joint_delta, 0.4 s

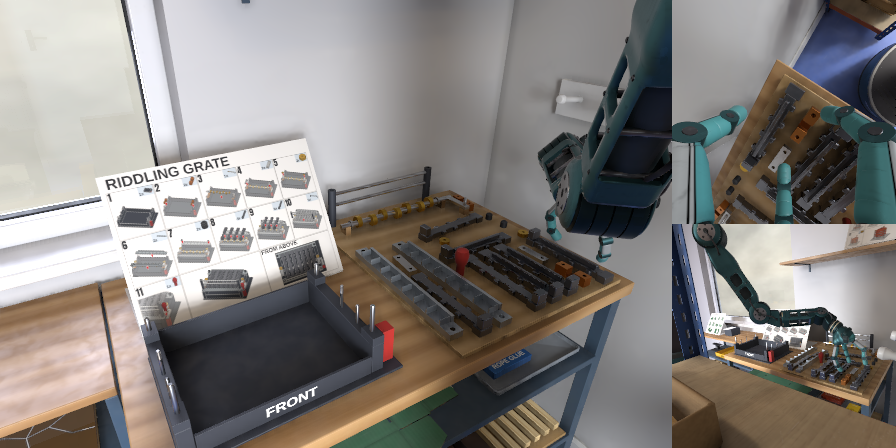R joints 26 21 68 -49 -52 -117, 496 -318 102, 10 -30 -95, -31 89 -32, 96, tips 0 -57 153, 49 28 152, -49 28 152. Torso joints 811. Base. Camera -205 324 562, 87 -15 -46, -18 -98 -1

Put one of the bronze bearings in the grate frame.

R499514415443541582501t500500500i500500500m500500500
